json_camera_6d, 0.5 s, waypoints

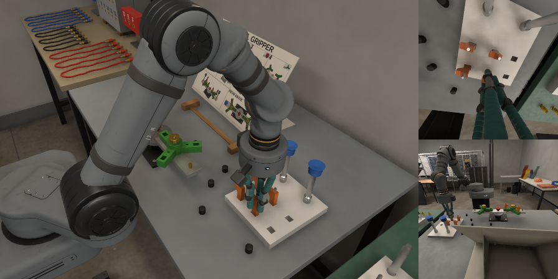R 117 158 787, 2 78 63, 100 -5 4, 15. Base. Camera 1523, 0 -78 -63
{"arm": {"position": [0.117, 0.158, 0.787], "rotation": [-0.060, -0.627, 0.777, 0.998, -0.050, 0.037], "gripper": 0.015}, "base": [0.000, 0.000, 0.000]}

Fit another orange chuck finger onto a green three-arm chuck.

{"arm": {"position": [0.078, 0.072, 0.764], "rotation": [0.161, -0.618, 0.769, 0.987, 0.088, -0.136], "gripper": 0.007}, "base": [0.000, 0.000, 0.000]}
